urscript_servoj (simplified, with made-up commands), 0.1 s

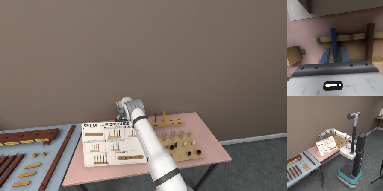R joints -13 70 58 -2 67 -157, 694 142 29, -23 -8 -97, 15 98 -12, 34. Torso joints 549. Base. Camera 10 131 819, 81 -18 -56, -22 -98 0
servoj([-0.2296, 1.2193, 1.0087, -0.0284, 1.1636, -2.7339])
rq_move(176)
set_torso([0.549])
set_base([0.000, 0.000, 0.0000])

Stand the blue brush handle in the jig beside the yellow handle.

servoj([-0.2324, 1.2238, 1.0006, -0.0360, 1.1715, -2.7264])
rq_move(254)
set_base([0.000, 0.000, 0.0001])
